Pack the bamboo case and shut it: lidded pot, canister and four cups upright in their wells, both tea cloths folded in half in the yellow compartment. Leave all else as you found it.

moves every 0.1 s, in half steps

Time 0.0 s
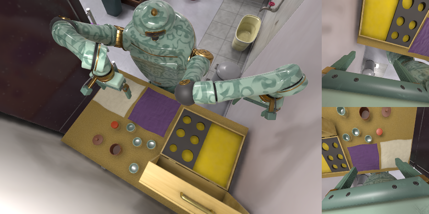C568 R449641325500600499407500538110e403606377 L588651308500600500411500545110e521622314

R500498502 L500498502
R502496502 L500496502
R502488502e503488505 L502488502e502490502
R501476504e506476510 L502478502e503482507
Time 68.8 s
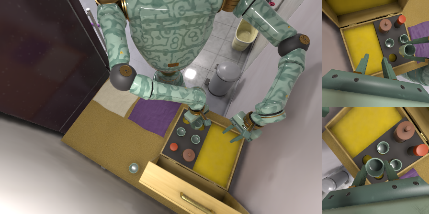C568 R544690303519595476421500438048e465609323 L572674284466591478445499583038e624616359

R571532520500494500500e568540525
R543554511500496500500
R517562506
R502552500
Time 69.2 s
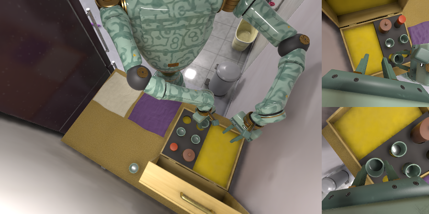C568 R553701305519595477423500436048e477618328 L572674284466591478445499583038e624616359

R496532499
hold
hold
hold
hold
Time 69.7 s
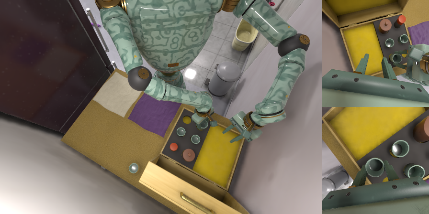C568 R552704305519595476423500436048e477620329 L572674284466591478445499583038e624616359

R500504502
R500510502
R500512502
R498510502
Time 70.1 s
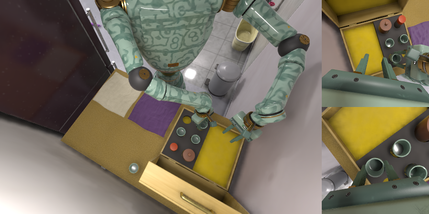C568 R552706305519595476423500436048e478622329 L572674284466591478445499583038e624616359

R497510503
R497510503
R500510502
R500510502
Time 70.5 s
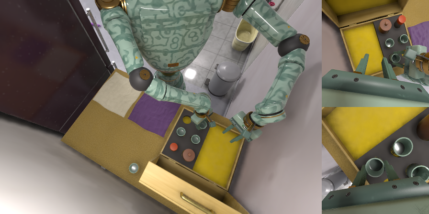C568 R552709306519595476423500436048e478623330 L572674284466591478445499583038e624616359

R500508502
R500508500
R500510500
R500510502
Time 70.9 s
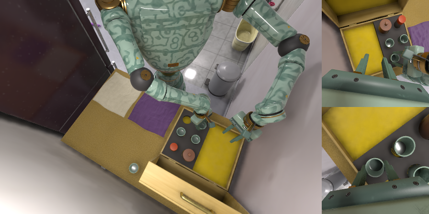C568 R552711306519595476423500436048e479625331 L572674284466591478445499583038e624616359

R500510502
R500510502
R500510500
R500508500
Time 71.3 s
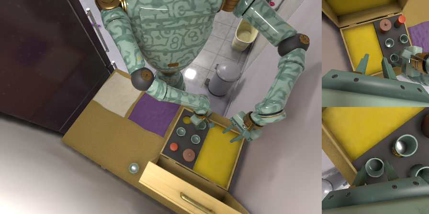C568 R552713306519595476423500436048e479626332 L572673284466591478445500583038e624616359

R500498500
hold
hold
hold
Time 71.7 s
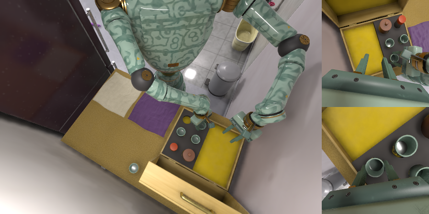C568 R552712306519595476423500436048e479626332 L572674284466591478445499583038e624616359

hold
hold
R500500500500500500511
hold
hold
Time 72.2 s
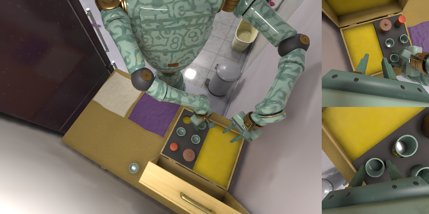C568 R552713306519595476423500436059e479626332 L572674284466591478445499583038e624616359

hold
R500496502
R500478502
R498456500
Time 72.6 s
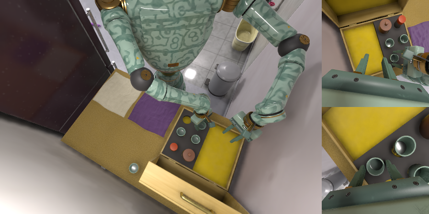C568 R552711306519595476423500436059e479625331 L572674284466591478445499583038e624616359

R490432498500502500500
R478416497500506500500
R446434492500516500500
R413462487500528500500
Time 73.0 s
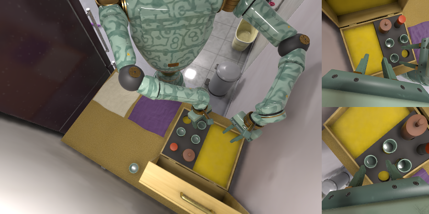C568 R544695305518595474418500443059e471613325 L572674284465591478445499583038e624616359

R395484483500534500500
R390496480500534500512e411490485
R391502474500532500500e412498491
R393502464500530500500
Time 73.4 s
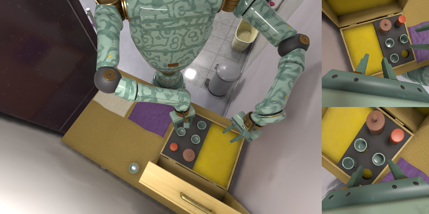C568 R521694300512595471407501464071e452610321 L572674284465591478445499583038e624616359

R397500455500526502500
R403500448502524502500
R408500443502520500500
R411500437500518500500
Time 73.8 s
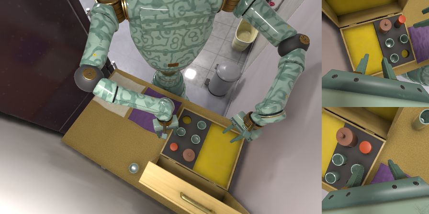C568 R502694290507595470402500479071e437608322 L572674284465591478445499583038e624616359

R412500434500518500500
R412500434500518502500
R414500434500516502500
R414500434500516500500
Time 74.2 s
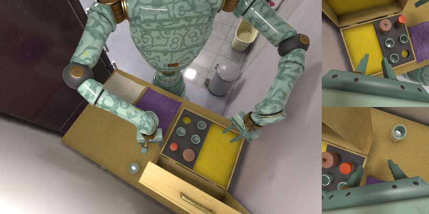C568 R483694276503595469400500492071e427608324 L572674284466591478445499583038e624616359

R414500434500516500500
R416502434500516500500
R422508436500516500500
R431518442500514500500
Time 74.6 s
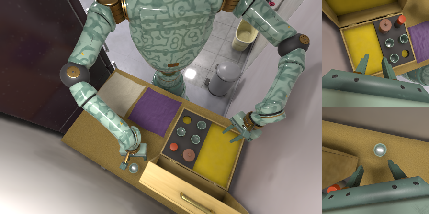C568 R463696259499595470400501505071e423610326 L572673284466591478445499583038e624616359

R456528460498510500500
R482532478
R498520491
hold
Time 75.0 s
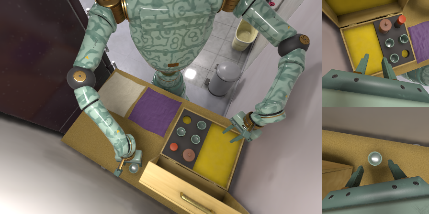C568 R459701255498595469400501508071e426615326 L572674284466591478445499583038e624616359

hold
hold
hold
R500500500
R498508498
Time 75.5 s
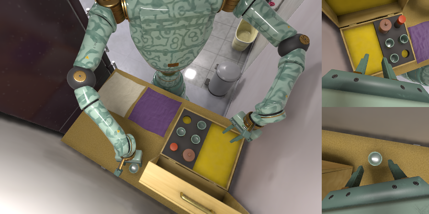C568 R459701255498595469400501508071e426615326 L572674284466591478445499583038e624616359

R499522494
R499536487502500500500
R500548482
R500550482
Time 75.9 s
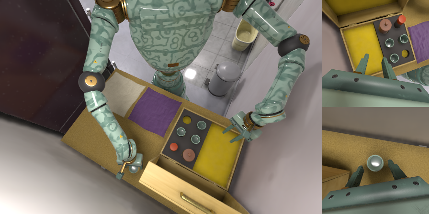C568 R459710251498595470400500508071e433621326 L572674284466591478445499583038e624616359

R499542485500500502500
R498526489
hold
hold
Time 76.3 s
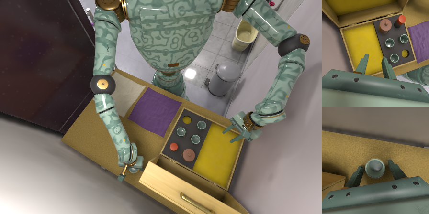C568 R459714249497595470400500508071e440627326 L572674284466591478445499583038e624616359

R500498500
R500498500500500500469
hold
hold
hold
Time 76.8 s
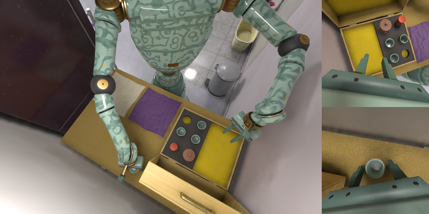C568 R459714249497595470400499508071e441627326 L572674284466591478445499583038e624616359

hold
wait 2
R500500502
hold
hold
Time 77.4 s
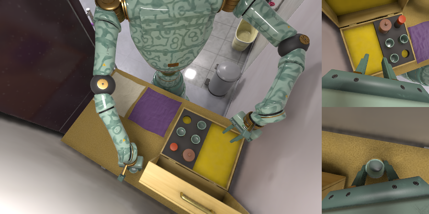C568 R459714249497595470400500508048e440627326 L572674284466591478445499583038e624616359

R501488504
R500470508
R502442517
R508418530
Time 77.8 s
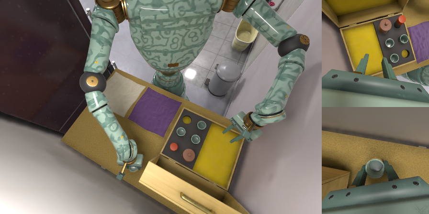C568 R459706252497595470400500508048e434621325 L572674284465591478445499583038e624616359

R525420546500500500500
R552444561
R573470569
R583488571500500500500e511490494
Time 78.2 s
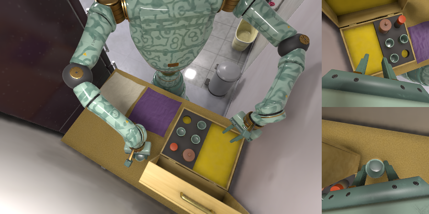C568 R471696265497595470400500508048e426609325 L572674284465591478445499583038e624616359

R586496572
R588498573500500500500
R586498572
R586500572
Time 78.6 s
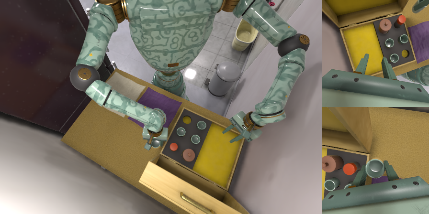C568 R490696281497595469400500508048e432609323 L572674284466591478445499583038e624616359

R585500572
R585500572
R585498572
R586498572
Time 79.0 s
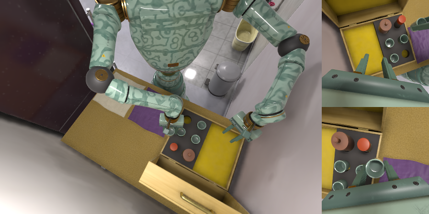C568 R509696296497595470400499508048e446610321 L572674284466591478445499583038e624616359

R586498572
R585498570
R581506569e575520512
R574518563e572530518
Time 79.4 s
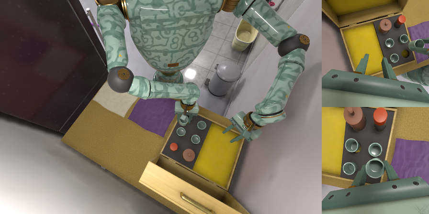C568 R525696309497595470400499508048e462612323 L572674284466591478445499583038e624616359

R555528547
R529536525500500498500
R508530508
R500514502
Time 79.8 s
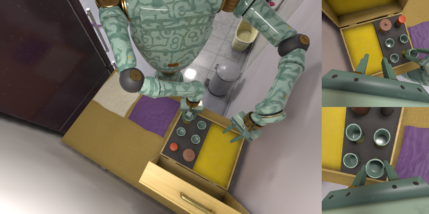C568 R533704315497595470400500508048e471618326 L572674284466591478445499583038e624616359

hold
hold
hold
R500502502
R500506502
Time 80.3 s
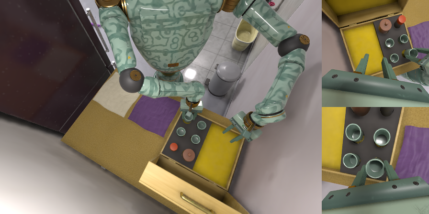C568 R533704315497595470400500508048e471619326 L572674284466591478445499583038e624616359

R499510504
R499510504
R500510502
R500510502
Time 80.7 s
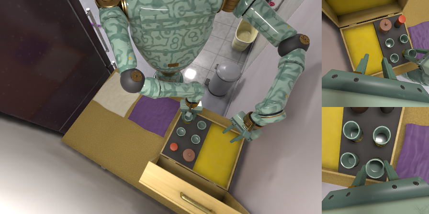C568 R533706316497595470400500508048e471620326 L572674284466591478445499583038e624616359

R499510504
R499510504
R499510504
R500510502
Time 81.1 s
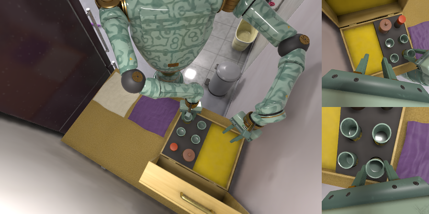C568 R533709316497595470400500508048e471622327 L572674284466591478445499583038e624616359

R500510500
R500510500
R500510502
R500510502
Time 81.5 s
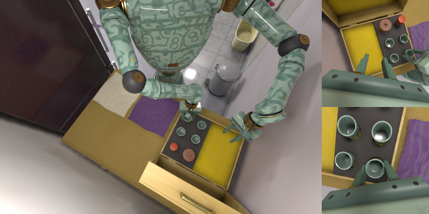C568 R533711316497595470400500508048e472623328 L572674284466591478445499583038e624616359

R500510502
R500510502
R500508500
R500498500
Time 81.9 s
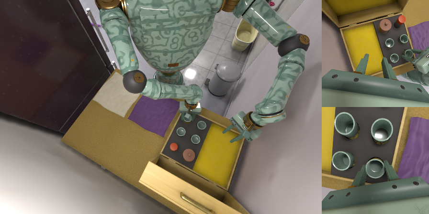C568 R533713316497595470400500508048e472625328 L572673284466591478445500583038e624616359

hold
hold
hold
hold
hold
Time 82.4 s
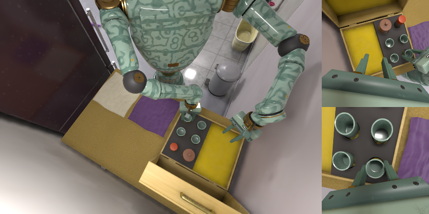C568 R533713316497595470400500508048e472625328 L572673284466591478445499583038e624616359

R500500500500500500511
hold
R500498502
R500484502
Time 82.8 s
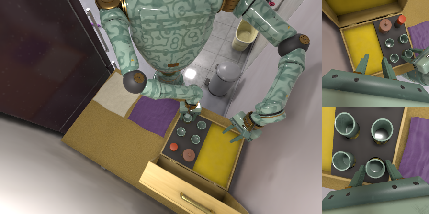C568 R533713316497595470400500508059e472625328 L572674284466591478445499583038e624616359

R500464500500502500479
R496436501500504500500 L495500503500502500500
R491412504500506500500 L490502506500504498500
R477424509500518498500 L479506514499510496500
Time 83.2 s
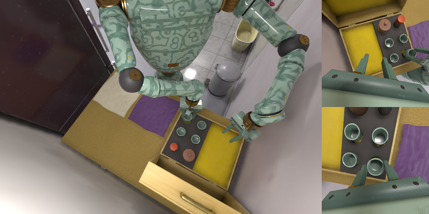C568 R532700317497595470401500511048e470615325 L571674284466591478446500584038e624616359

R462456516503530495500 L465512521499516494500
R451484518503536495500 L458516525500518492500
R449498517503538495500 L456516525500520490500
R451502518503538495500 L456516525502520492500
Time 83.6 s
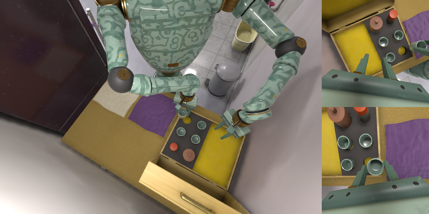C568 R523695320494596473407504535048e462613323 L563677289469593483458503591038e621617357

R453502520503538495500e455518498 L458516525502520492500
R453502520503538495500 L457516527500520492500
R451504520503538495500 L457514527500522492500
R451502520503538495500 L456514525500522492500
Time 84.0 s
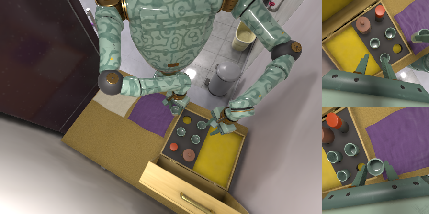C568 R514695324491597477419507558048e452616322 L555680294472595487471504595038e617619354

R453502520503536495500 L456516525500520492500
R453502518503536495500e456504503 L458516525500520492500
R453502518503538495500e459496501 L458516525500520492500
R453502520503538495500 L458514525500520492500
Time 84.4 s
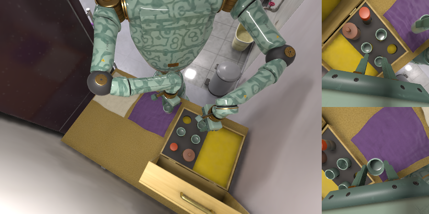C568 R502696329490598483441508580048e442617323 L544684300476597491488506599038e612620350

R453502520503536495500 L458514525502520490500
R453502520503536495500 L456514525502520490500
R453504520503538495500 L458516525500520492500
R455502519503538495500 L458516525500520492500
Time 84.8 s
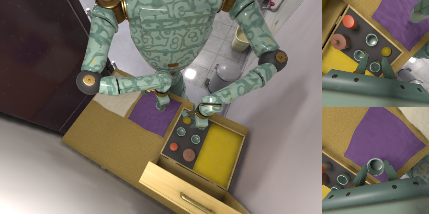C568 R492697333490599488467508594048e430620326 L535688305482598495504505600038e604622346

R455502519503538495500 L458516525500520492500
R453502518503536495500 L458516524500520492500
R453502520503536495500 L458514524500520492500
R453502520503538495500 L458514524500520492500
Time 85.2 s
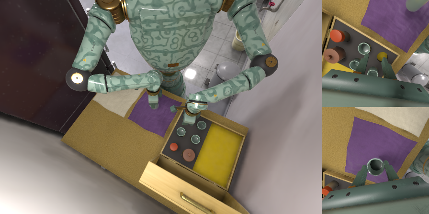C568 R482697337492599493494507600048e418622331 L525692310488599498519505598038e595623343

R453502520503538495500 L458516525500520492500
R455502519501536494500 L458514525500520492500
R455502519502536492500 L458514524500520492500
R455506519504536493500 L458518524500520492500
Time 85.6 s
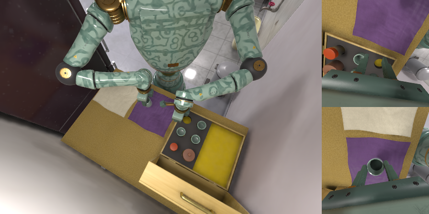C568 R472698342496600496523504597048e405624339 L516695316494600499534503594038e585625341

R455510519503538495500 L458522525500520492500
R460532516503532497500 L465544521502516492500
R468562514503524497500 L472570516501514494500
R482568508500516498500 L483574511
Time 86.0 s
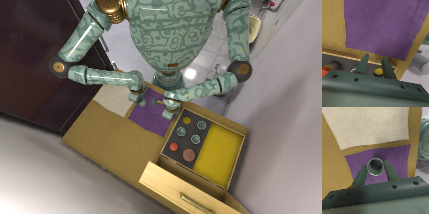C568 R463706345499600500545501589048e396627349 L508705320500600501546499589038e574631341

R493556503 L493558505498504500500
R500532502 L500532502
R497520505502500500500 L500512500
R492518507
